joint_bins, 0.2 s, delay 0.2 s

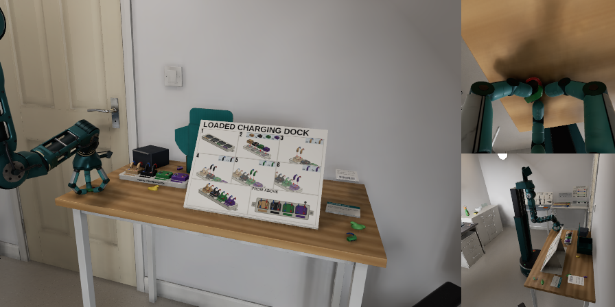R joints 4 -3 111 31 -82 131, 403 31 -2, 0 0 -100, -68 -73 0, 24, tips 0 -19 136, 18 10 137, -18 10 137. Torso joints 691. Base. Camera -416 -767 446, 91 31 -27, 33 -94 3

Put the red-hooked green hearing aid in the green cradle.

128 128 128 128 128 128 21 128 129 128 127 128 128 130 127 128 128 128 128 128
